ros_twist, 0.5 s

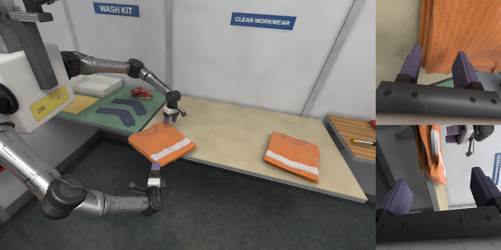R 537 -52 843, -10 100 0, 0 0 100, 94. L 539 350 886, -10 -11 -99, -68 -72 15, 51. Base. Camera 703 -648 1555, -4 82 -57, 100 8 5

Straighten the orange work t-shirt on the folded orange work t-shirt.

right_twist: {linear: {x: 0.000, y: 0.000, z: 0.000}, angular: {x: 0.00, y: 0.00, z: 0.00}}
right_gripper: {position: 0.094}
left_twist: {linear: {x: -0.003, y: 0.008, z: -0.039}, angular: {x: -0.11, y: 0.10, z: -0.01}}
left_gripper: {position: 0.047}
cmd_vel: {linear: {x: 0.000, y: 0.000}, angular: {z: 0.000}}
